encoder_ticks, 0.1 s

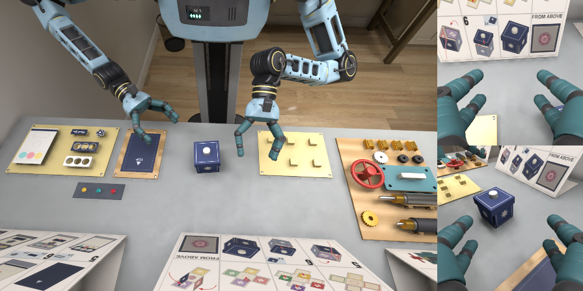R joints -32 82 -11 136 -136 -1 -81, 383 -143 909, 56 73 -38, 79 -61 0, 91, tips 18 -54 131, 19 54 131, -19 53 131, -19 -53 131. L joints 20 40 -42 138 2 -85 143, 479 133 961, 81 -6 -58, -7 -100 0, 65, tips 18 41 131, 19 -41 131, -19 -41 131, -19 41 131. Torso joints 688. Base. Camera 744 50 1445, -50 -3 -87, -6 100 0
1688,2986,1926,3595,495,2042,1124,91,18,-54,131,19,54,131,-19,53,131,-19,-53,131,2273,2498,1565,3622,2072,1084,3673,65,18,41,131,19,-41,131,-19,-41,131,-19,41,131,688,0,0,2048

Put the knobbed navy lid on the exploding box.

done
